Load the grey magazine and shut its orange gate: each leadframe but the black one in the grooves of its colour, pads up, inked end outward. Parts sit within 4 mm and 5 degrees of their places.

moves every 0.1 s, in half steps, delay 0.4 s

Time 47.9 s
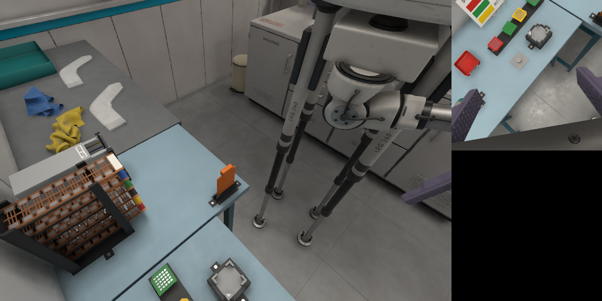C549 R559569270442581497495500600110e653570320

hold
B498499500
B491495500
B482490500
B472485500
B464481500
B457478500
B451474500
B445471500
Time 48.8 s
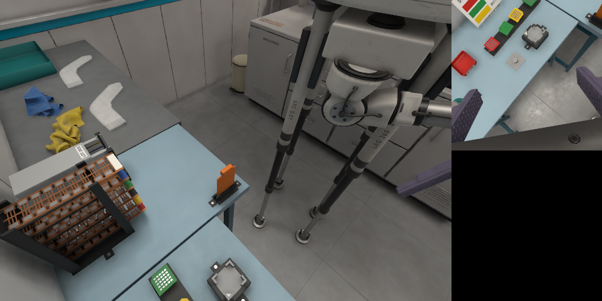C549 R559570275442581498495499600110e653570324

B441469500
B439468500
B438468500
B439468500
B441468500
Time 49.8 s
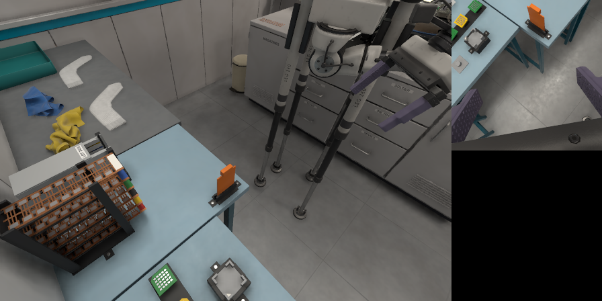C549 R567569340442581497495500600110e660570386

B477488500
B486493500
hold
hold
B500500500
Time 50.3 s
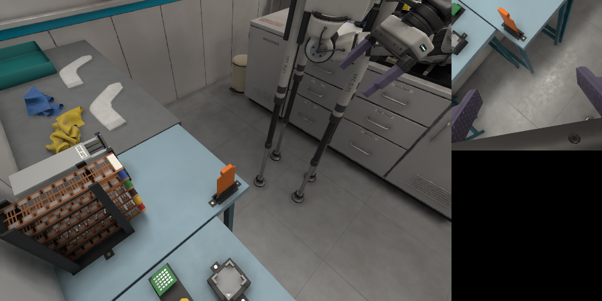C549 R570569365442581497495500600110e663570413

R498500499
R492498502499502502500
R478498501499504506500e495502492
R463498496498506511500e493502489
R448496497498510515500e488504481
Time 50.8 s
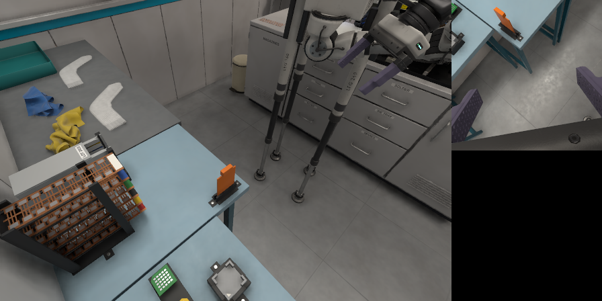C549 R570570367442581497495500600110e664570417

R433492499498512520500e485506475
R420490501497514524500e482504473
R409488504497516528500e477508468
R399484505497516533500e473512463
R390478508497514536500e468510460
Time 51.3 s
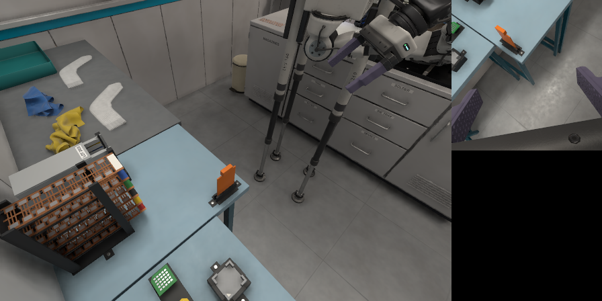C549 R561569367435576500501501600110e662570414

R385474512498514538500e465512458
R380470517500514542500e460516455
R378466517501512545500e453514453
R378464517503508546500e449514453
R378464520505504545500e445514453
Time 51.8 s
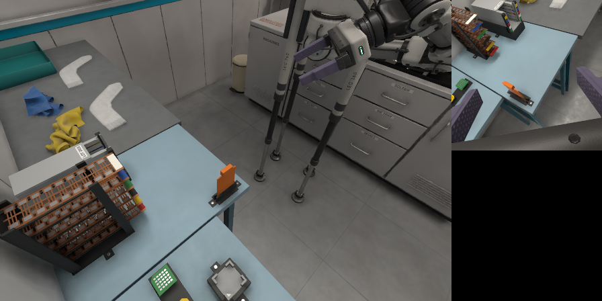C549 R535564369417555509514505599110e655572405

R383466520508500545500e437514453
R386470518509496543500e438518456
R391474514510492541500e434518458
R395482511512488538500e424516459
R402492508515482533500e424516463
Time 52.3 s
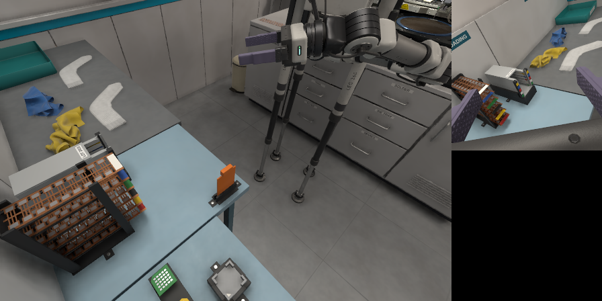C549 R503555374403518517519509598110e642575392

R407504507516478528500e422516467
R413516506516476524500e420518470
R419532503516474516500e419516475
R427542505515472509500e416514480
R436554506514468504500e423514484
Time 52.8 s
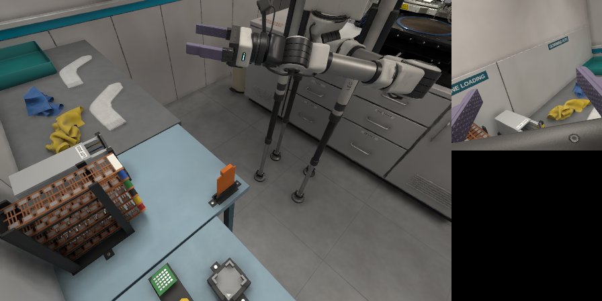C549 R476551377401484507506502600110e624579381

R444564508513468498500e423512489
R452572511512468496500e421512492
R460576513510470492500e425508497
R468580518508470486500e428510499
R479580520506472483500e433512502
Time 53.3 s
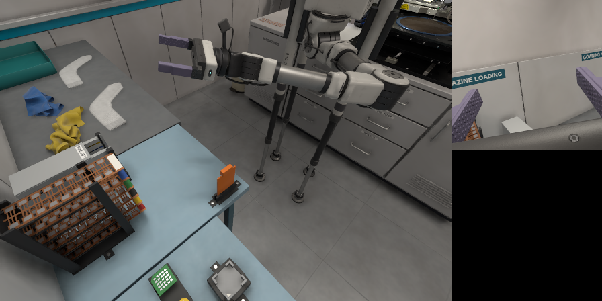C549 R456562378405475479481488597110e602583375

R487574522504474481500
R494574522501476482500
R497566521500478481500
R501560522500480481500
R505550519499482483500
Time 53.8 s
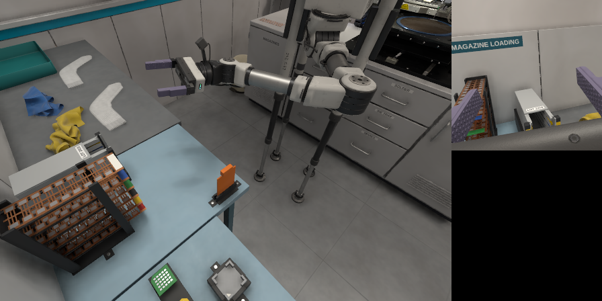C549 R447582382413488453455485588110e583586374

R508544519499486486500
R507536516498488487500
R505526510499492490500
R505516508499494495500
R504510505499496497500
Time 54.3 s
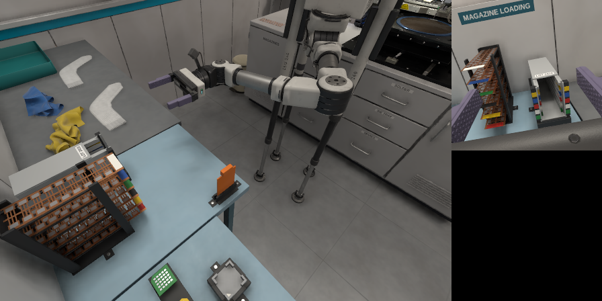C549 R448598388422501438438495578110e570588376

R501504503
hold
hold
R499502497500500500478
R497508489
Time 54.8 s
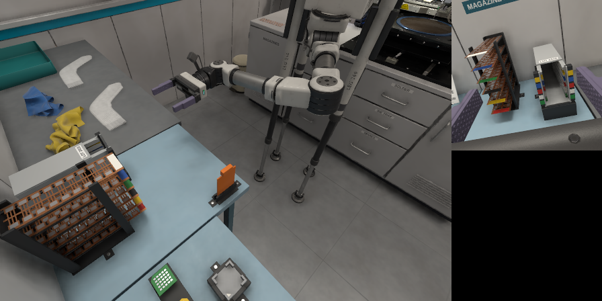C549 R449603390426505433433500574110e565589377

R495518474
R492536451
R487552432
R485560421499502502500
R484560418
R485562416
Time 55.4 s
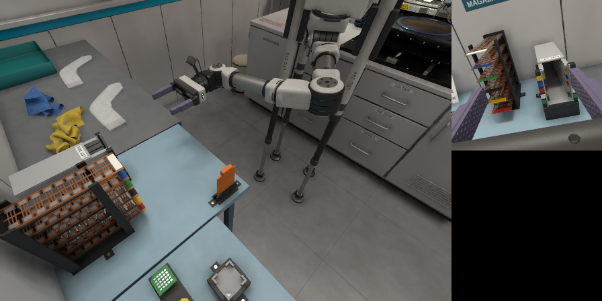C549 R448606387426505433433500574089e566590377

R485562416
R485564416497500501500
R485562416
R484562418
R483560420
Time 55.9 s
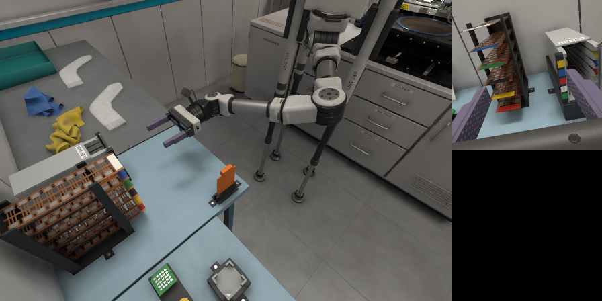C549 R444622365426504433433500574088e571598376

R478556421
R470546421
R458530430
R453514439
R457504455
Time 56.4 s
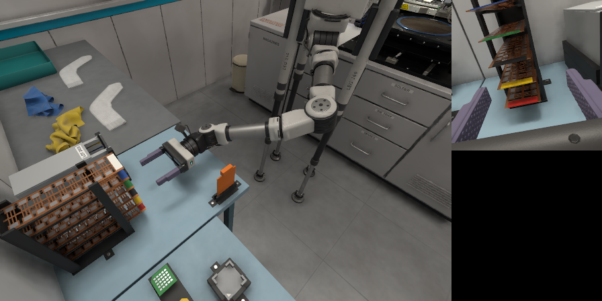C549 R439638343426503433433500574088e569607378

R468498471
R482498487
hold
R499498502
hold
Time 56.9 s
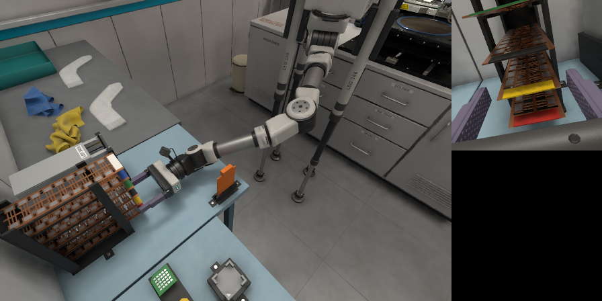C549 R429644327426503433433500574088e557612383

R500498500499500502471
hold
hold
hold
hold
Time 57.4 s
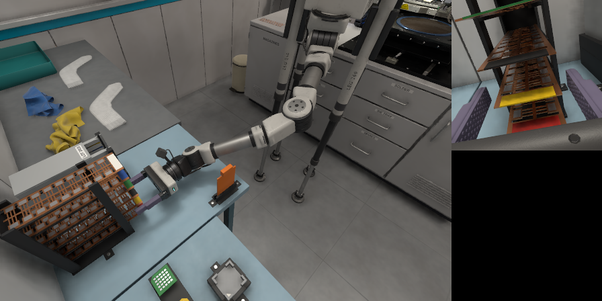C549 R427643326426503433433500574088e555612384

hold
R501500503
R509498512e512490491
R523496523500500500490
R545494541
R564494557
